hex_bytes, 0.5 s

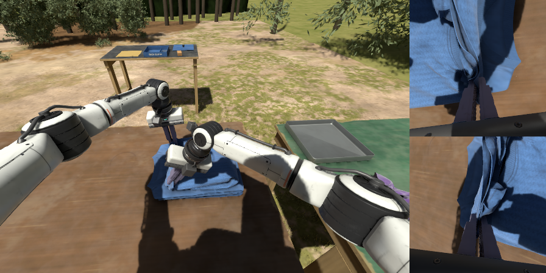R -112 500 358, -47 88 11, 88 45 15, 7. L -135 502 551, 7 99 9, -99 8 -11, 7. Base. Head 14 40. Camera 1379, 0 64 76, 100 0 0

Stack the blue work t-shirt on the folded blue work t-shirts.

7E882287081181B7FAF5081881F8757EC7FE802F3D800800800800800
